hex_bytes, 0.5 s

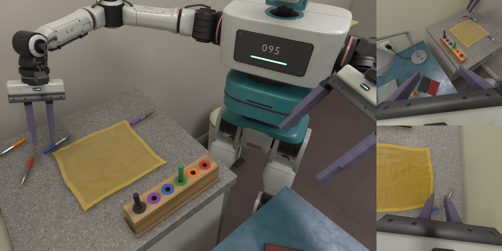R -414 535 531, -10 94 -33, -87 -24 -43, 32. L 230 392 359, -59 79 -15, -24 0 97, 128. Base. Camera 1517, 0 68 74, 100 0 0

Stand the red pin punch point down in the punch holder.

57BA168F78A3AB0B97C09800800800800800800000800800800
